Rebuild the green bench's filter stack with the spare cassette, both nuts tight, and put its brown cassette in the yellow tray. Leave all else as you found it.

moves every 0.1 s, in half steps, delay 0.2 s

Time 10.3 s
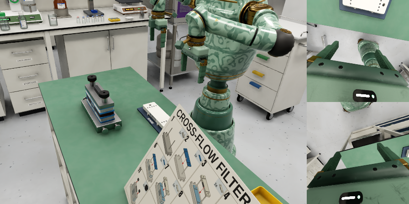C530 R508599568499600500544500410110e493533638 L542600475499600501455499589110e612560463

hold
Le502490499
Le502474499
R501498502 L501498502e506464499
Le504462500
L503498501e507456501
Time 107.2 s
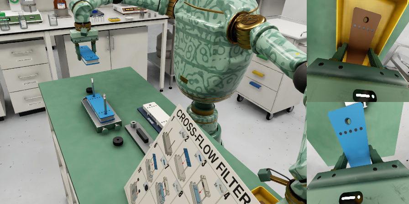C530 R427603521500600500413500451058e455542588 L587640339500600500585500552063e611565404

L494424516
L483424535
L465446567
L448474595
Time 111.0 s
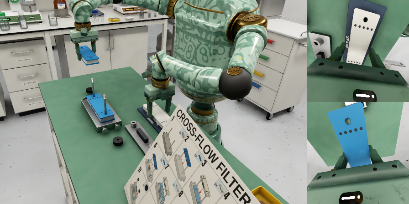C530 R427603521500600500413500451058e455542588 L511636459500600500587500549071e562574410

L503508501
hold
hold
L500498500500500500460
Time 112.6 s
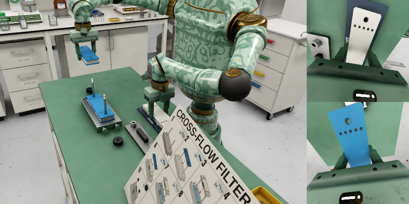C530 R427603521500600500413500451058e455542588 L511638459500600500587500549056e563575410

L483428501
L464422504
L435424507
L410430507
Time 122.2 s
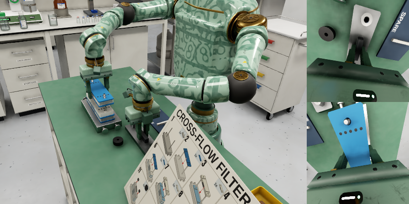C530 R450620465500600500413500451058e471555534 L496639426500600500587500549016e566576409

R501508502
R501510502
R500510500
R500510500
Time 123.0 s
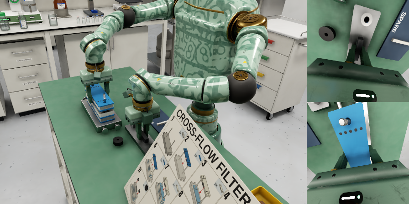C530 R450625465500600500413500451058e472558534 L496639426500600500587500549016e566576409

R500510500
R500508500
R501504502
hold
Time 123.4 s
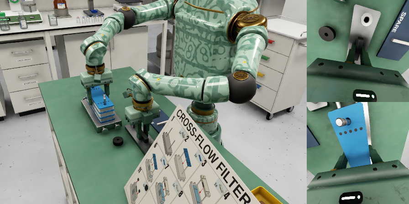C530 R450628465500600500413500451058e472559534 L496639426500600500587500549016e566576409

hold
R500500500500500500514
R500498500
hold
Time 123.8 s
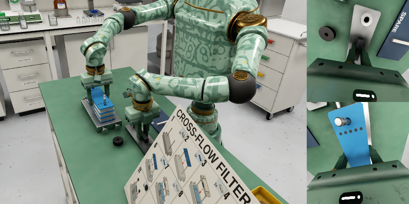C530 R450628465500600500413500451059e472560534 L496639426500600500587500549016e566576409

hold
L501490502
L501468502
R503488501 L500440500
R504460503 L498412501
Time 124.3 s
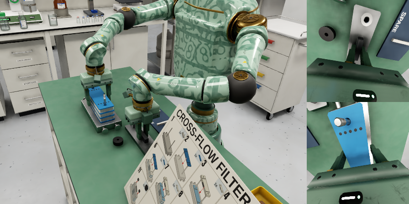C530 R450628465500600500413500451072e472560533 L496639426500600500587500549016e566576409

R502434504 L499394503
R502416504 L498388501
R500410509500494500500 L496392502
R493414523500478500500 L492398506
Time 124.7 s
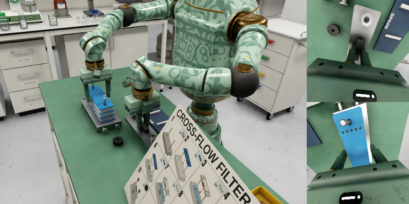C530 R450621465500600500413500451072e471555534 L496625426501600500587499549016e566569407

R483432548500454500494 L480404518
R469464579500424500500 L461416534
R457488602500402500495e447484598 L442436550498500501500
R451500612500392500500 L430460562
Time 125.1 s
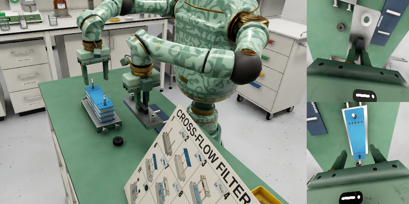C530 R448604469499600500422499437066e468544540 L495606427500600501587499549016e563558407

R453502611499390498495 L427478565
R454506608500390500500 L425486566
R458518604500398500500 L425488566
R462546593500414500500 L426490568
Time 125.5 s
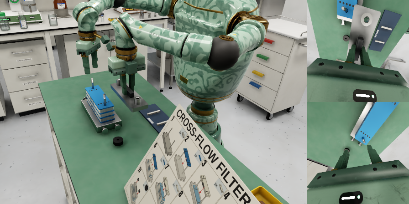C530 R439603491500600499484499401056e458541561 L481599439501600500587499549016e549553415

R471576574502438499500 L425490566
R480598547502466499500 L425490566499500503500
R490602527500486500497 L430490562
R495594518 L440490555
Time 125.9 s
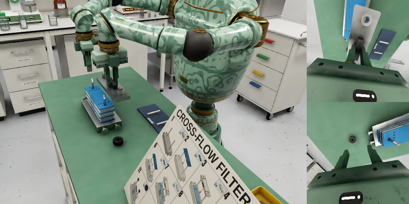C530 R431612509500600500544500410056e455544577 L465599452501600500587499550016e533552429

R499576512 L453492542
R501558506 L473500526
R503536501 L490506511
R502516499
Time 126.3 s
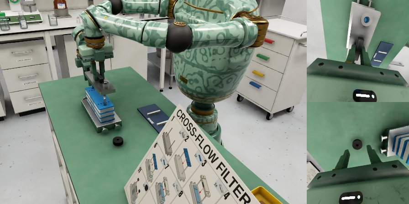C530 R429632514501600500550500413053e454554578 L452600463501600500587499549016e522552446

hold
hold
hold
hold
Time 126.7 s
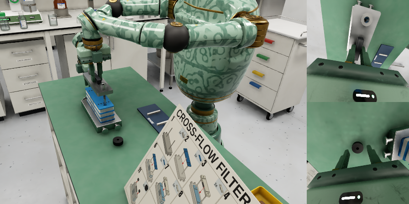C530 R428637513500600500550500413053e454557577 L451602464500600500587500550016e521553448

hold
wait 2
R505498502 L505490502
hold
hold
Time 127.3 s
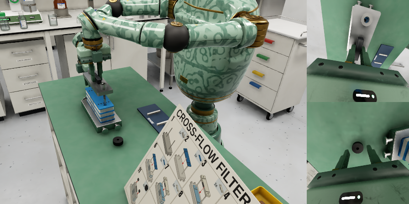C530 R429637514500600500550500413053e454557578 L451602464500600500587500550016e521553448

hold
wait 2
R504502503 L503496501
R504506503 L503500501
R504510503 L503504501
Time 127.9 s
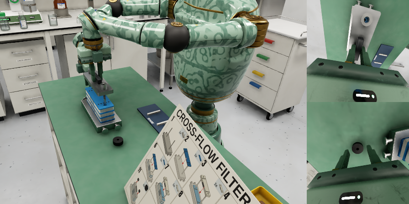C530 R429637514500600500550500413053e454557578 L451602464500600500587500550016e521553447

R503510501 L503502501
R503508501 L503502501
R503506501 L504500503
R503508501 L504502503
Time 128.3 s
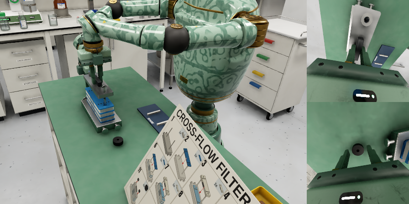C530 R429640514500600500550500413053e454559578 L451604464500600500587500550016e521555447

R503510501 L503502501
R503510501 L503502501
R503508501 L503502501
R503506501 L504502503
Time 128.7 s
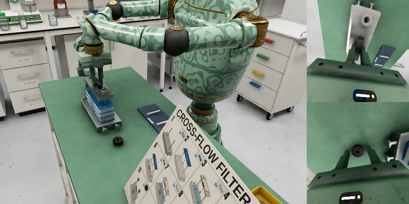C530 R429642514500600500550500413053e454560577 L451607464500600500587500550016e521556447

L504502503
R501500502501500502471 L503502501
L503502501
L503502501
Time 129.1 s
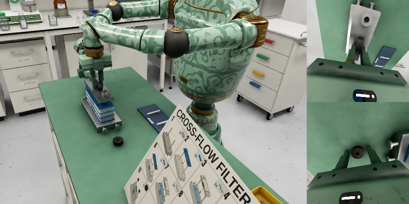C530 R429643514500600500550500413053e454561577 L451609464500600500587500550016e521558447

R503496501 L504502503
L504502503
L503502501
L503502501
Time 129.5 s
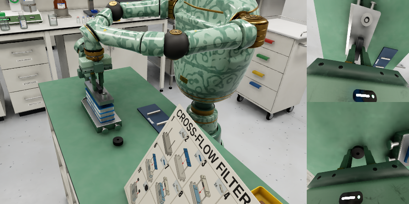C530 R429643514500600500550500413034e454561577 L451612464500600500587500550016e521559447

L501502502
L501502502
L503500501
hold
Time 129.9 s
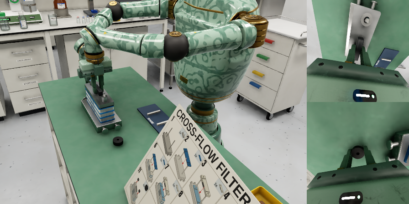C530 R429643514500600500550500413034e454561577 L451615464500600500587500550016e521561447

hold
hold
L503498501500500500529
R503492501
R503468501
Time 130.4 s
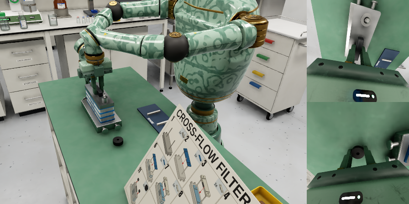C530 R429643514500600500550500413034e454561577 L451615464500600500587500550016e522561447

R500436500 L503496501
R501410502 L503474501
R503396501 L503450496
R504390498 L514440478
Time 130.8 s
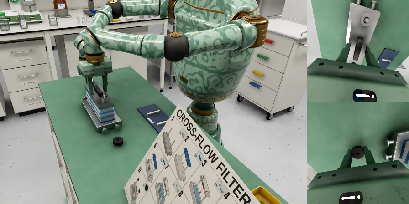C530 R429637514499600500550500413034e454557578 L451615464500600500587500550045e522561447

R506392490 L527446454500500500503
R516404464501498497500 L541468428
R526420437 L548488411
R536450412 L554498404
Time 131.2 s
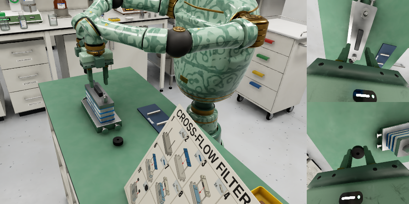C530 R429615513499600500550500413034e454545580 L454604460499600500587500549048e524556442

R540476397 L554500404499500498504
R541492394 L553508406
R537500405498498501500 L550520410
R527508434 L545544421
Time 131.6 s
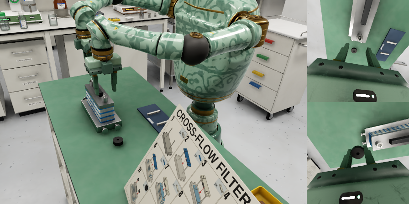C530 R436604496501600501550500414034e457540565 L464603441499600500587501550052e535556427

R514514465 L535568439
R505510487 L522590463
R501504497 L513598481500500500500
L508590489
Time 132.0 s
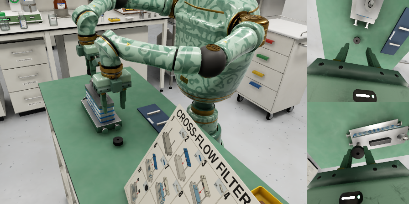C530 R442605482500600500551500414034e462542551 L473612424500600500587500549052e545562418

L506574490
L503554496
L502538499
L501520502
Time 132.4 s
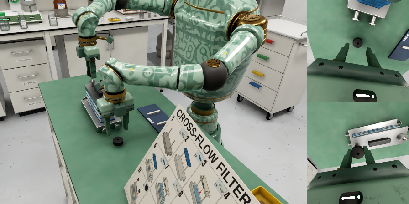C530 R442606481500600500551500414034e462542551 L475630421500600500587500549052e547572418

hold
hold
hold
hold
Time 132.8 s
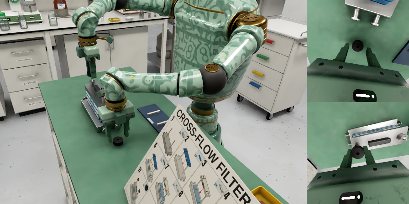C530 R442606481500600500551500414034e462542551 L475636421500600500587500550052e547575419

hold
hold
R500500500 L500498500
hold
hold
R501498502 L500500500
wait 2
R501502502 L501504502
R503506501 L501508502
R503510501 L501510502
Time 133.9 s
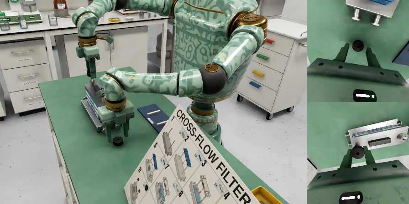C530 R442606481500600500551500414034e462542551 L475636421500600500587500550052e547575419

R501508502 L500510500
R501508502 L500512500
R501508502 L501512502
R500508500 L501510502
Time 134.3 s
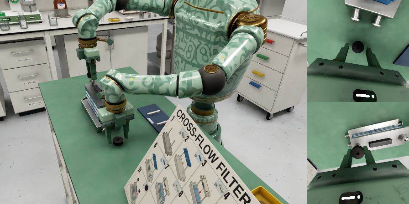C530 R442608481500600500551500414034e462543551 L475638421500600500587500549052e547577420

R502508499 L502510499
R503508501 L502510499
R503506501 L501508502
R503504501 L501504502
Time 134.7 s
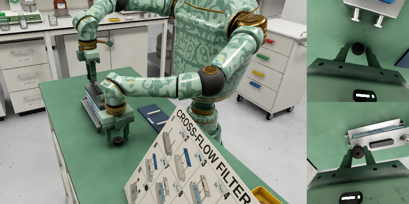C530 R442610481500600500551500414034e462544551 L475641421500600500587500550052e547578420

R503504501500500500500
hold
hold
L500498500500500500472
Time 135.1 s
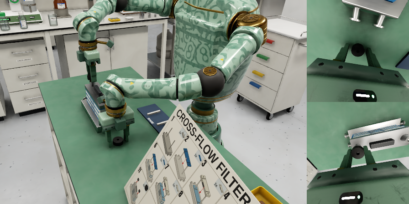C530 R442610481500600500551500414034e462544550 L475642421500600500587500550052e547579421

hold
hold
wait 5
R503506501500548500500 L501472502
R503506501502598499500 L500444500
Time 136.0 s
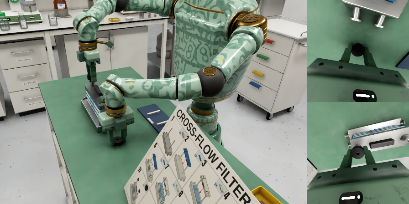C530 R442610481500600500551500414034e462544551 L475642421500600500587500550034e547578421

R503506501502622499500 L502422499
R503506501502622499500 L502414499
R501506502502624499500 L500408500
R501506502502624499500e497518504 L500410500502496499500
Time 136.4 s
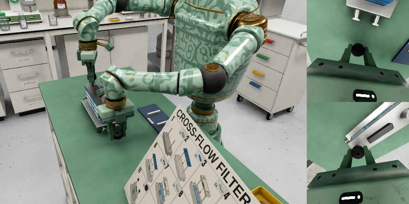C530 R442610481500600500499500400034e462545551 L475633421500600500587501550034e547574419

R502506504502624499500 L502418504502472499500
R504506503501624497500 L503428507499444498500
R504506503501624497500 L505446511499416498500
R504506503501624497500 L507464514500398500500
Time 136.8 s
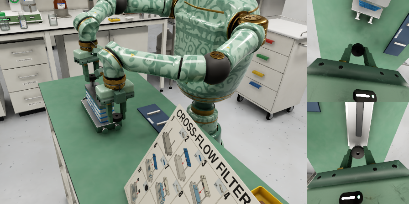C530 R441610481499600500422499437034e461547551 L475614421499600500583500556034e547564416

R504506503503626496500 L507476514500390500500
R504506503503624496500 L507482514500390500500
R504506503501624497500 L505484515500388500500
R504504503501624497500 L507486514498388501500
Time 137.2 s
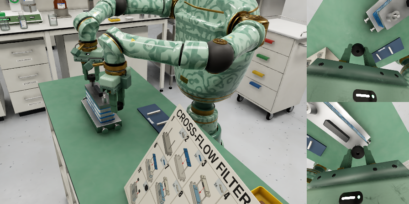C530 R441610481499600499402499521034e461549552 L476606423500600500529500596034e548555415

R504504503501624497500 L508486516498388501500
R504504503501626497500e497522499 L508486516500390500500
R504504503501626497500 L507486514500394500500
R503504501501626497500 L506486513500400500500
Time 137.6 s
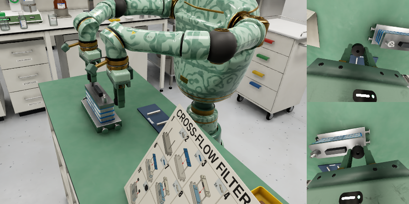C530 R441610481499600500453500588034e461551552 L477603426500600499451500587034e548548415

R501504502501626497500 L505488511498420501500
R501504502501624497500 L504492509500442500500
R501504502501626497500 L502496504500468500500
R501504502501626497500
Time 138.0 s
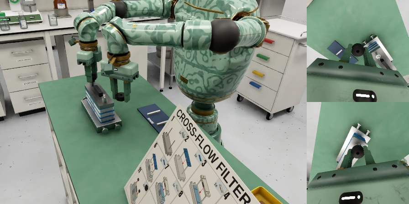C530 R442611481499600500539501592033e460555552 L478600429500600500407500537034e549541416

R501504502501626497500
R502504504501624497500
R502504504501624497500
R502504504501618497500e504528498
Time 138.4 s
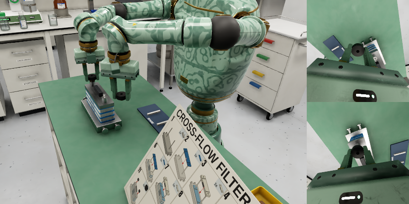C530 R442611481499600500596501528033e460557552 L478600429500600500403500523034e549540416

R502504504500584496500
R502504504498544496515
R504504503499516498500
hold
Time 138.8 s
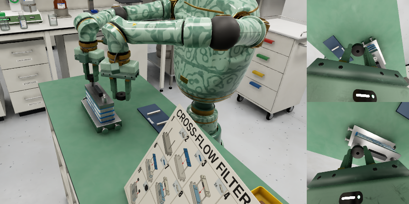C530 R441611481499600500589501454033e461562551 L478600429500600500403500523034e549540416

R502498499
R502498499499492498500
R501498502500450500500
R501500502500406500500
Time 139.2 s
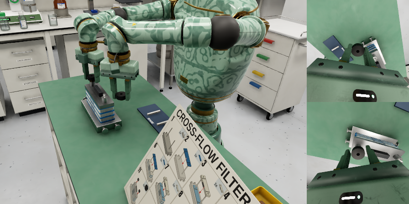C530 R442611482499600500585501447048e461562552 L478600429500600500403500524034e549540416

R500498500500382500500
R502498499500376500500
R503498501498374501500
R503500501498376501500
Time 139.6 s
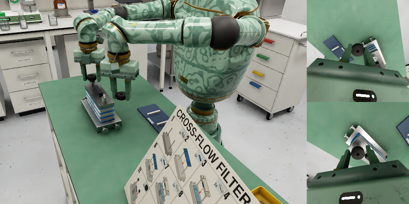C530 R442612482500600500600500500048e461560552 L478600429500600500403500524034e549540416

R501498502498376501500
R500498500498376501500
R500498500498378501500
R501500502500374500500
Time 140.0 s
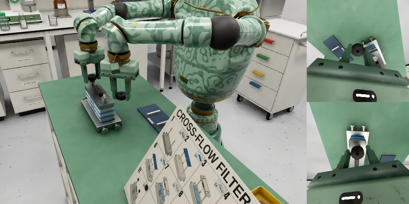C530 R442611481500600500562500579048e460556552 L478600429500600500403500524034e549540416

R501500502500376500500
R501498502498376501500
R502498499498376501500
R502498499498376501500
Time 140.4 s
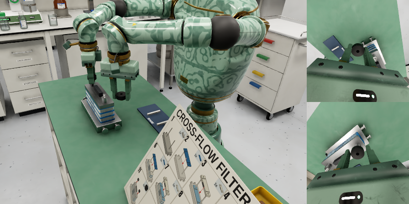C530 R442611482500600500478500598048e461552551 L478600429500600500403500524034e549540416

R503500501498376501500
R501498502498376501500
R499498503498374501500
R500500500500378500500
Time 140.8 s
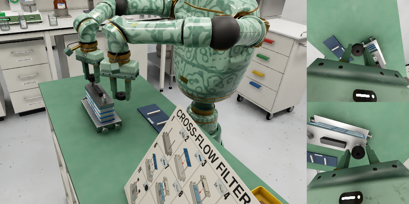C530 R442611481500600500411500545048e461550551 L478600429500600500403500524034e549540416

R502500499500378500500e502498495
R502498499498378501500
R501498502497374499500
R501498502498376501500
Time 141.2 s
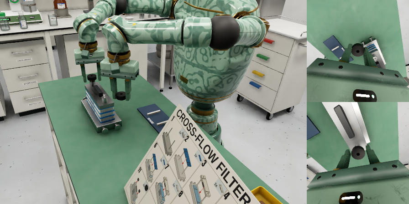C530 R442611481500600500409500458048e461548551 L478600429500600500403500524034e549540416

R501500502500376500500
R503500501500378500500
R500498500498376501500
R501498502498384501500
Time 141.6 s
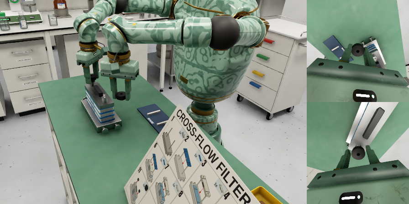C530 R442611482500600500476500403048e461546551 L478600429500600500403500524034e549540416

R501498502500424500500
hold
R500500500500496500500
hold
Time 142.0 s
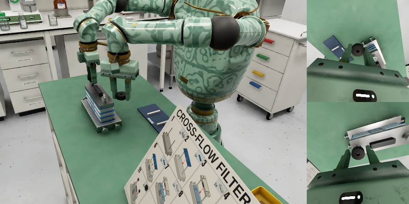C530 R442611482500600500549500413048e462545551 L478600430500600500403500524034e549540416

R501500502500500500477
hold
hold
hold
